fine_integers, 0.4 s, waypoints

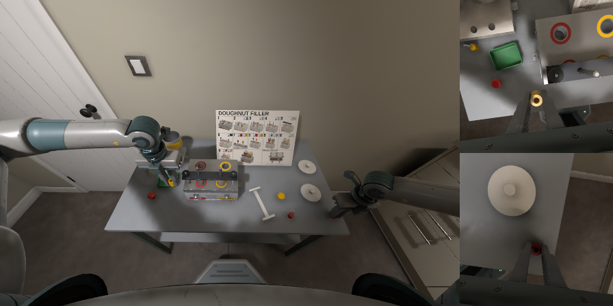R 369 -460 22, 0 0 -100, -2 -100 0, 23. L 443 226 172, 0 0 -100, -2 -100 0, 23. Base. Head 0 49. Camera 132 -1 703, 66 0 -75, 0 -100 0
36865,-45992,2170,-31379,259,-14,2272,44331,22609,17236,31377,-251,58,2257,0,0,0,-15,8499

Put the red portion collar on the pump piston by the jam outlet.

36867,-46033,2149,-31371,260,-17,1,46551,11776,25512,31415,-250,17,0,-8,-6,0,-33,8488
